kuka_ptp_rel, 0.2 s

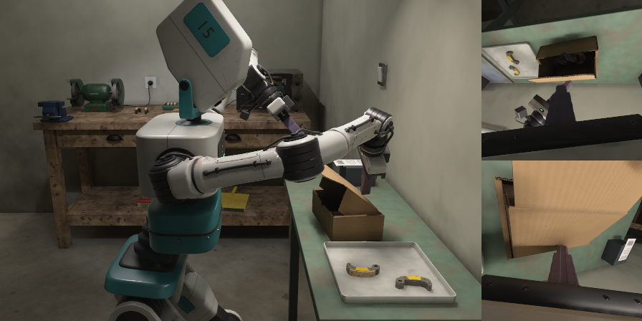R joints 106 21 -96 72 121 -69 45, 556 14 973, 7 50 -86, -7 86 50, 0. L joints 151 28 -103 126 102 -66 100, 396 25 1092, 65 -20 -74, 5 98 -22, 0. Torso joints 260. Base. Camera 254 -1210 1418, -4 96 -28, 100 4 -1

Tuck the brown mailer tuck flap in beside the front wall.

R: PTP_REL {A1 0.07, A2 0.02, A3 0.03, A4 0.01, A5 0.03, A6 -0.06, A7 0.02}
L: PTP_REL {A1 0.73, A2 -1.36, A3 0.35, A4 1.89, A5 -2.09, A6 -0.24, A7 3.89}
